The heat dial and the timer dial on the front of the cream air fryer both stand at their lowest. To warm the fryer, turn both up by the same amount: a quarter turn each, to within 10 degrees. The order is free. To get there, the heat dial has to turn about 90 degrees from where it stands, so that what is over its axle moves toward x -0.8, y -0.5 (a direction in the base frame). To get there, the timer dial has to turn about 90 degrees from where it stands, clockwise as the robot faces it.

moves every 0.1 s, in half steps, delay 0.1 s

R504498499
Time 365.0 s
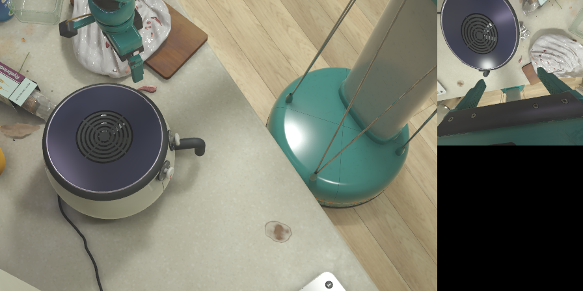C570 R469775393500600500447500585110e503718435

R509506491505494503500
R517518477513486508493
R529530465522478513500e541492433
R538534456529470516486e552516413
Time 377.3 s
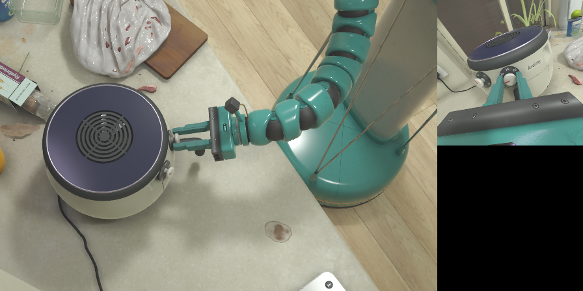C570 R493821366402520492496520598026e590817415

R504500499422514493500e502502502
R504500499447508496518
R504500499475502498500
hold
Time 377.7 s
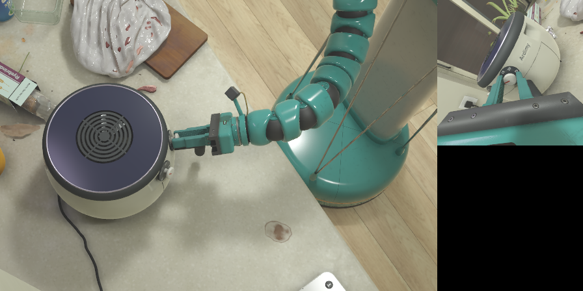C570 R493821366403521491508569572026e590817415

hold
R502496500
hold
hold
hold
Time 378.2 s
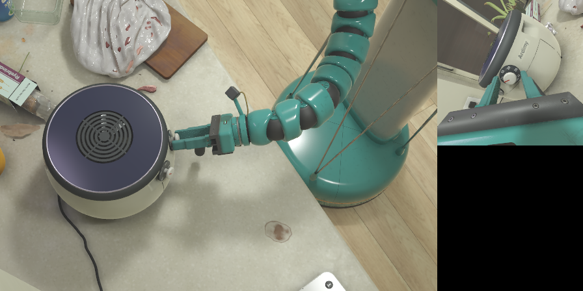C570 R494821366403521490508570571044e590818415

hold
R516494502
R535490503500500500513
R557482506
R574472507500502500540
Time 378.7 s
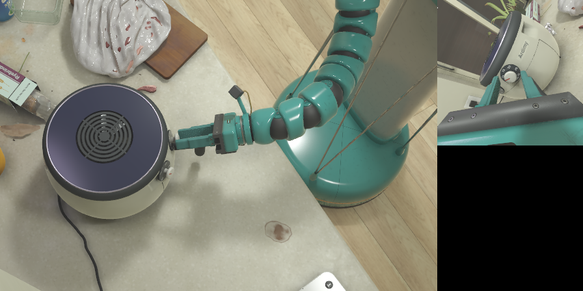C570 R497820366403521490508570570044e593817416

R578462507500502500540
R570456508500502502540
R551464504500502502540
R531476501500502502524
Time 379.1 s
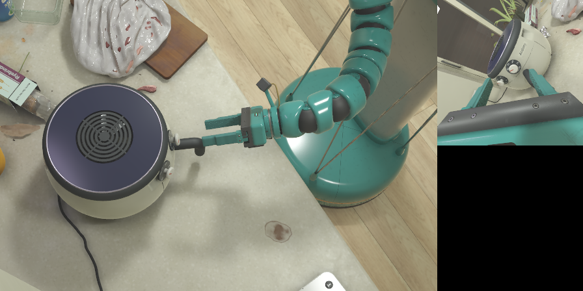C570 R511813368403521490508570571086e606815418

R514486500
hold
R502496502500500500500
hold
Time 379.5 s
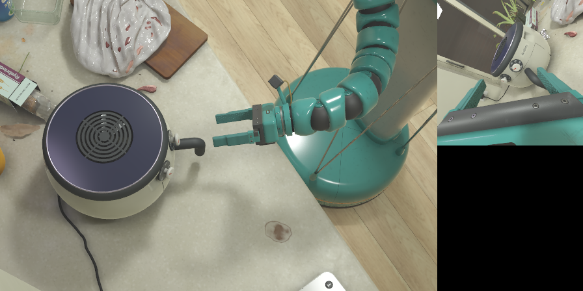C570 R515810368403521491508570571110e609814417

hold
R502500500
hold
hold
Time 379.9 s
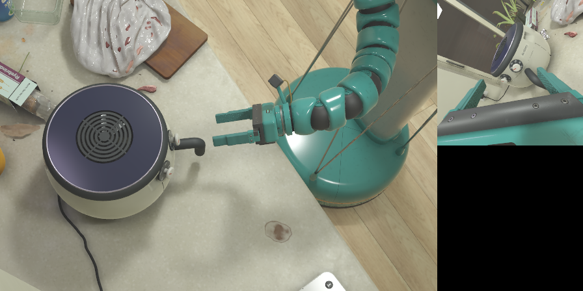C570 R515810368403521491508570571110e609814417

hold
hold
hold
hold
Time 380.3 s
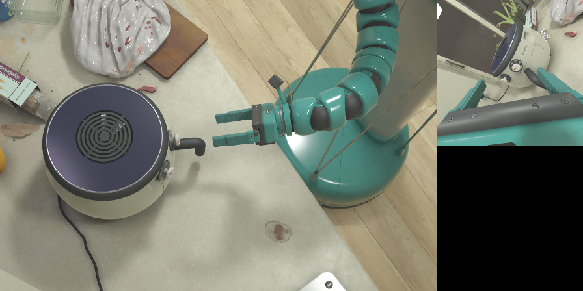C570 R515810368403521491508570571110e609814417

hold
hold
hold
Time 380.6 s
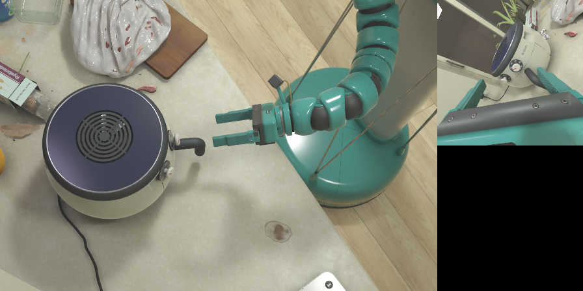C570 R515810368403521491508570571110e609814417

hold
hold
hold
hold
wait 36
done
